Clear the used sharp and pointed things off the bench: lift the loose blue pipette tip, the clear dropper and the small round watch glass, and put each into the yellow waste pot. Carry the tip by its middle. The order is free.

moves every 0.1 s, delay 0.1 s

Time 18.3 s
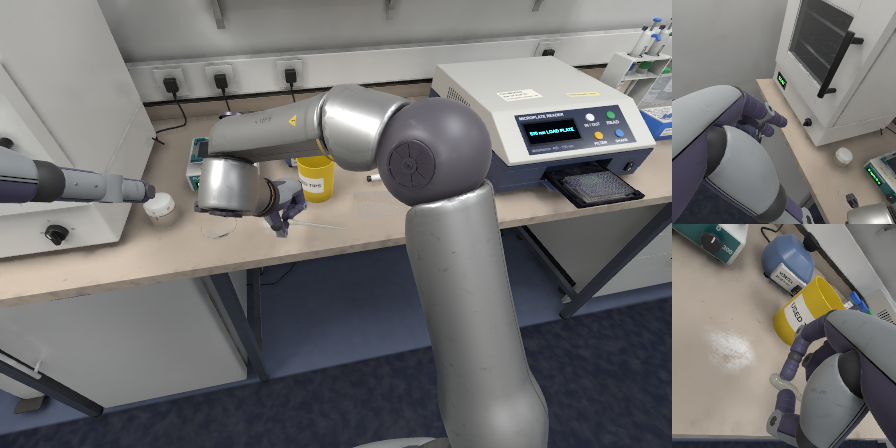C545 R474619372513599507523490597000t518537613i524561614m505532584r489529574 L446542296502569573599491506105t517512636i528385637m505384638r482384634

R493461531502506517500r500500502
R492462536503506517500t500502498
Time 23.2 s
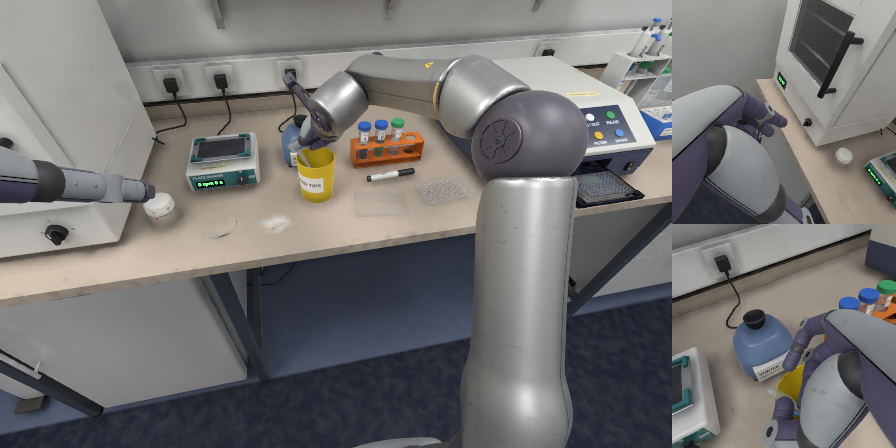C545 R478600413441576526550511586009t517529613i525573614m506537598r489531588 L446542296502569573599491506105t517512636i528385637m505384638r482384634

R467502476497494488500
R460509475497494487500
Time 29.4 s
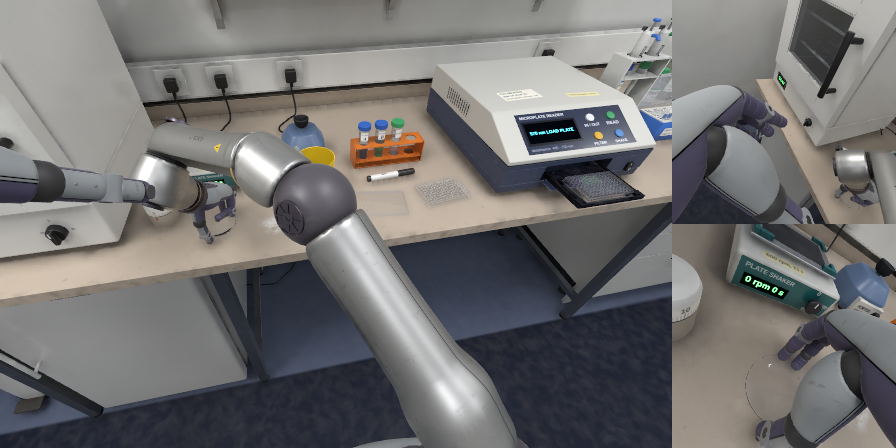C545 R430632380497600501523499597071t516512637i527600638m505599638r489528575 L446542296502569573599491506105t517512636i528385637m505384638r482384634

R501481499504502504500r500500495
R501468499507502506500
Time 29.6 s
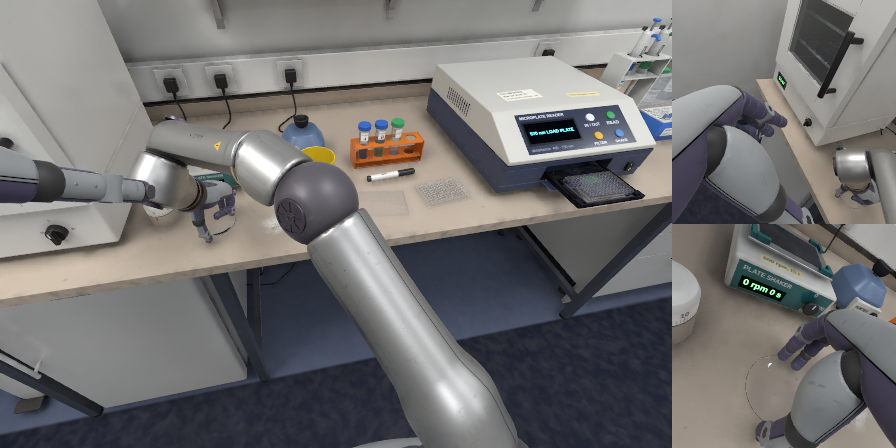C545 R430630380495600503524498597071t516512637i527600638m506599638r489528573 L446542296502569573599491506105t517512636i528385637m505384638r482384634

R501460499508503507500
R501453499509504509500
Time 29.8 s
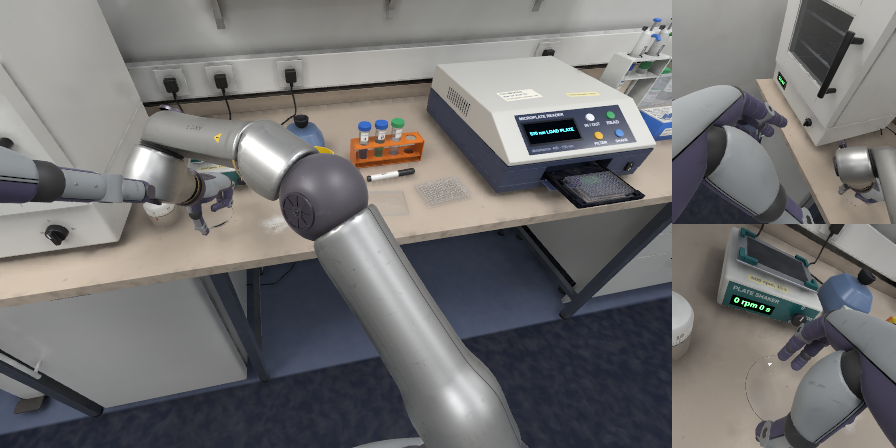C545 R431620380489599511527493596071t516512637i527600638m506599638r489528570 L446542296502569573599491506105t517512636i528385637m505384638r482384634

R501450499510504510500
R503450500511504510500
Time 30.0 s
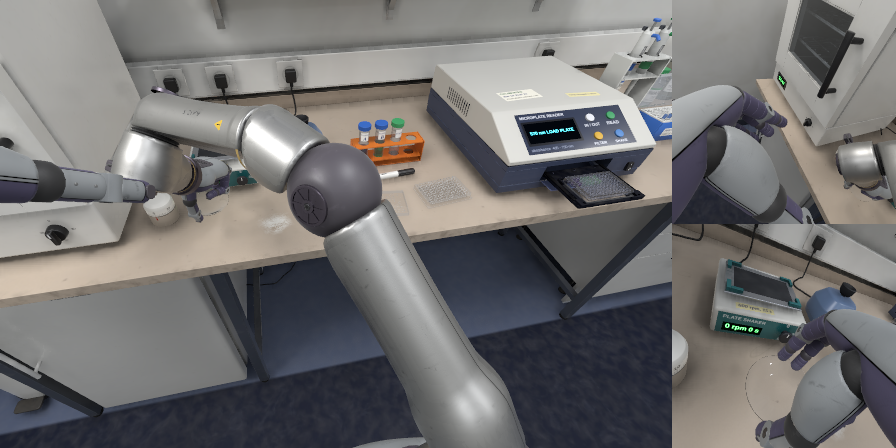C545 R430612380483597516529489595071t516512637i527600638m506599638r489528570 L446542296502569573599491506105t517512636i528385637m505384638r482384634

R507457501511504510500
R517475506512505511500
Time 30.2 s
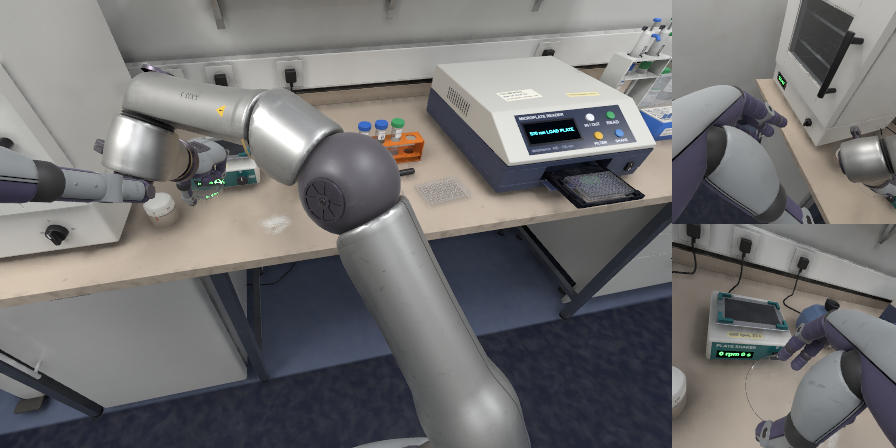C545 R432599381475593527534482592071t516512637i527600638m506599638r489528570 L446542296502569573599491506105t517512636i528385637m506384638r482384634

R525492511513505512500
R528499513513505512500
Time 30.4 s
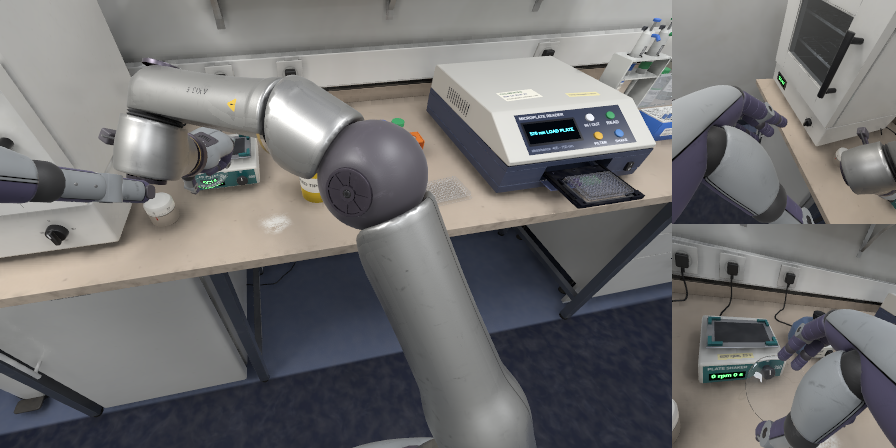C545 R437597384468587537540477589071t516512637i527600638m506599638r489528570 L446542296502569573599491506105t517512636i528385637m506384638r482384634

R528499513513505512500
R529500514513505512500
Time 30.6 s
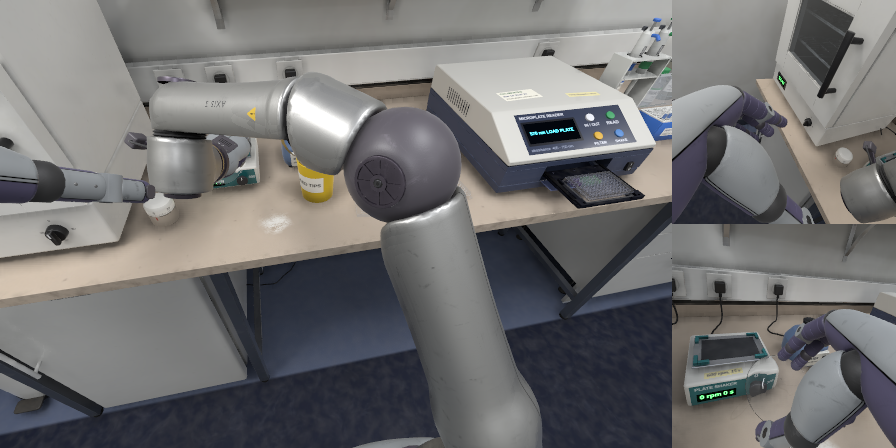C545 R441596386463582544544473586071t516512637i527600638m506599638r489528570 L446542296502569573599491506105t517512636i528385637m505384638r482384634

R530500514511504512500
R533499517508501513500
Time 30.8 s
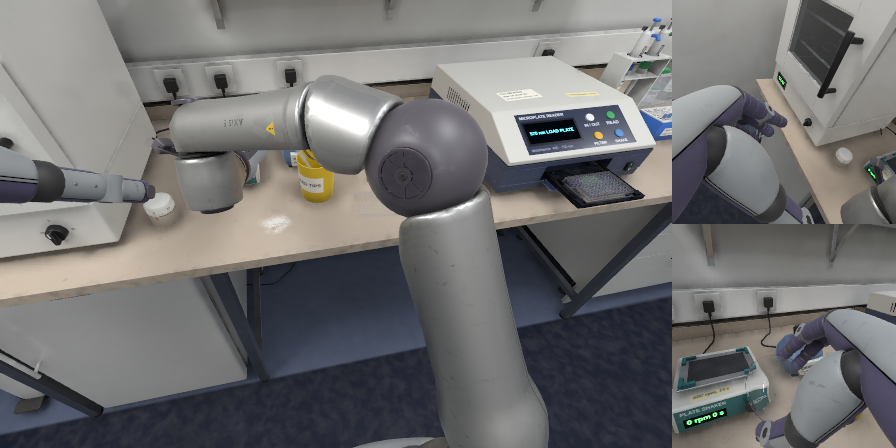C545 R449596390456571555550469581071t516512637i527600638m506599638r489528570 L446542296502569573599491506105t517512636i528385637m505384638r482384634

R539498521504499515500
R542498524499496516500
